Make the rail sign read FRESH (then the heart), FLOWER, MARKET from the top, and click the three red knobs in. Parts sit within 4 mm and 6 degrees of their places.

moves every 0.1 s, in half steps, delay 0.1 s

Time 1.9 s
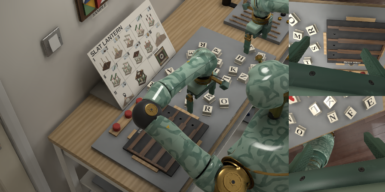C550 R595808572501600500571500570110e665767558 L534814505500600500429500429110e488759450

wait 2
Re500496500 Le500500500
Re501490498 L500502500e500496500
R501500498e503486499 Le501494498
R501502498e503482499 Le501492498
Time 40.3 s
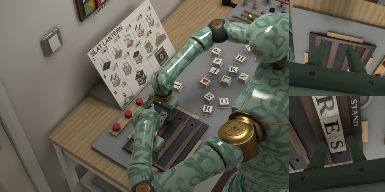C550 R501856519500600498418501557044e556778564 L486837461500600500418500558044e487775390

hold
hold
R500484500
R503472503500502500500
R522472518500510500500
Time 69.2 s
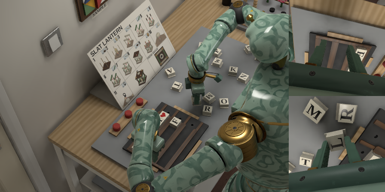C550 R533848533501600500518499402033e578780589 L486837461500600500418500558044e487775390

R451498450499414501500
R459502459499428501500
R473516474499450501500
R483528485500470500500
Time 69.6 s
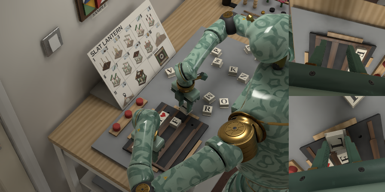C550 R522848523501600499573498432033e568784579 L486837461500600500418500558044e487775390

R492524494501486501500
R499514499
hold
hold
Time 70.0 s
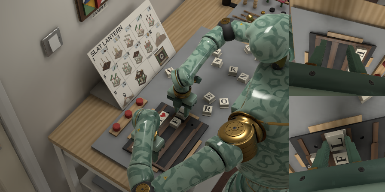C550 R520853520501600499582499443033e567788576 L486837461500600500418500558044e487775390

hold
hold
R501504499496500501500
R499508499493500504500
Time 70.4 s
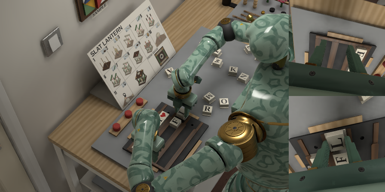C550 R520853520500600499582499443033e567788576 L486837461500600500418500558044e487775390

R499508499494500503500
R499506496
R491504484
R481502471
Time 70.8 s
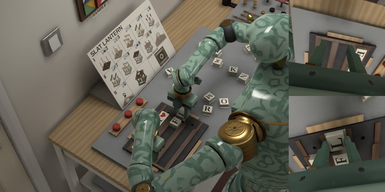C550 R519855520499600495582498442033e568791577 L486837461500600500418500558044e487775390

R472500458
R467500454
R476500465
R488500481501500501511
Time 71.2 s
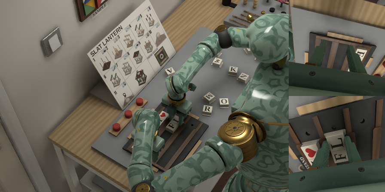C550 R513855510500600495582498443033e561791567 L486837461500600500418500558044e487775390

hold
hold
hold
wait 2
R501484499
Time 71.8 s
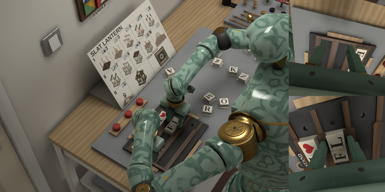C550 R512855510499600496582498443044e561791566 L486837461500600500418500558044e487775390

R504470502500502500500
R526472514500514500500
R553482527499528499500
R584492542499542499500
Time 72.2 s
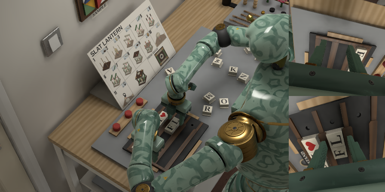C550 R516850512499600496578498437044e563787572 L486837461500600500418500558044e487775390

R603498554501554499500
R613500559501558499500
R614500557502560496500
R614500557502560496500
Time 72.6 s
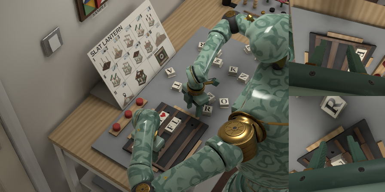C550 R535850522498600497552498415044e574784585 L486837461500600500418500558044e487775390

R611502557502558496500
R596510550503550497500
R577516538503540497500
R550514524500526497500
